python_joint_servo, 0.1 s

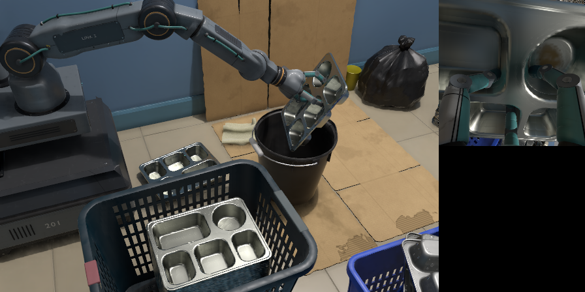R joints 17 71 57 3 -10 26, 896 -256 399, 84 -26 -48, 30 -52 80, 49, tips 0 -26 146, 31 19 146, -31 16 146. Torso joints 22. Camera 210 -1206 1173, 26 71 -66, 94 -34 0
arm.servo_j([0.296, 1.233, 0.986, 0.053, -0.169, 0.453])
arm.gripper.move(0.049)
arm.move_thumb(0.000, -0.026, 0.146)
arm.move_index(0.031, 0.019, 0.146)
arm.move_middle(-0.031, 0.016, 0.146)
torso.move(0.022)

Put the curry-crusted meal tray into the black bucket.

arm.servo_j([0.296, 1.341, 0.933, 0.068, -0.282, 0.481])
arm.gripper.move(0.034)
arm.move_thumb(0.000, 0.000, 0.133)
arm.move_index(-0.007, 0.000, 0.126)
arm.move_middle(0.008, -0.003, 0.124)
